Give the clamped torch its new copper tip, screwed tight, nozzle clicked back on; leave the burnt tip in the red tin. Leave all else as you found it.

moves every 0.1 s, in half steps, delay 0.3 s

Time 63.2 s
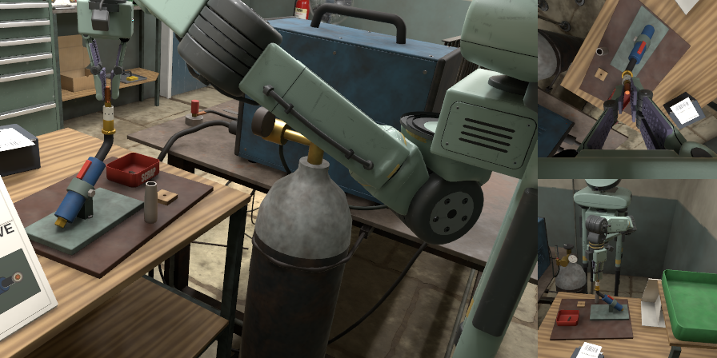C525 R432561463500600500400500492009e488524396

R507500496500622500500
R507500496500620500500
R506500494499624499500
R504500493499620499500
R504500493501614499500
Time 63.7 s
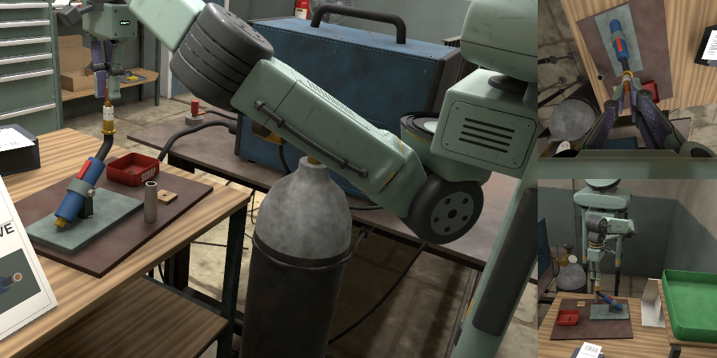C525 R434561462499600500431500572008e486528394

R503500494501590499500
R501500496499562499500
R503500497499544499500e494514503
R503500497500542500500
R503500497500540500500
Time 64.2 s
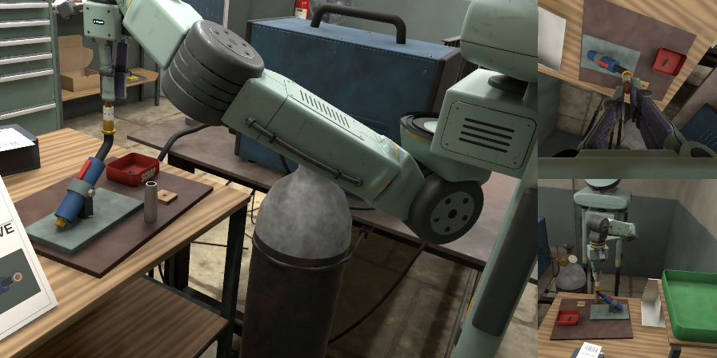C525 R434561461500600500520500598008e484533393

R501500496499546499500
R499500496499572499500
R497500494499600499500
R497500494500616500500
R496500496500618500500e500500500
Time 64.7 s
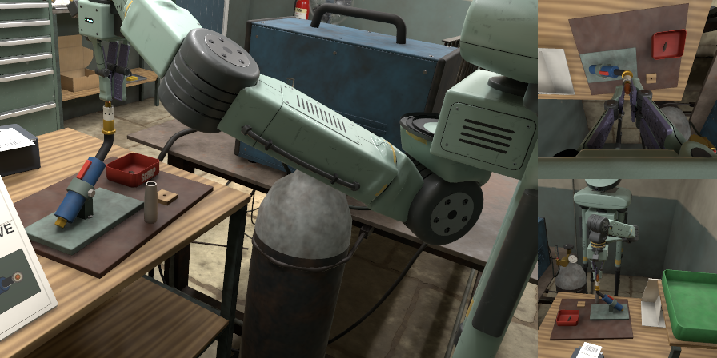C525 R434561460500600500554500584008e483535393

R494500497499620499500
R496500499499622499500
R494500500500622500500
R496500501500622500500e503490503
R496500501500620500500
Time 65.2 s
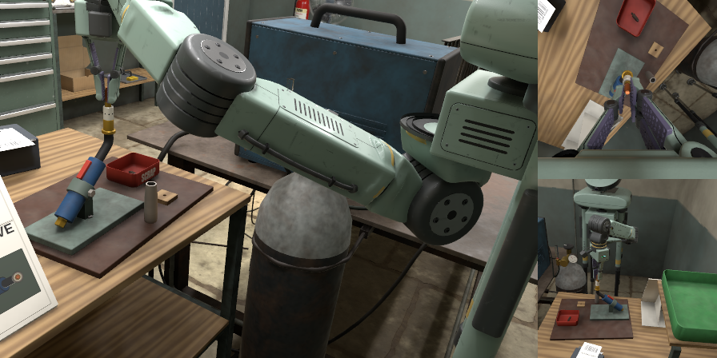C525 R432561460500600500600500498008e482536393

R496500504500622500500
R497500506500622500500
R499500504499616501500
R500500503500588500500e504492501
R500500503500560500500e508482497
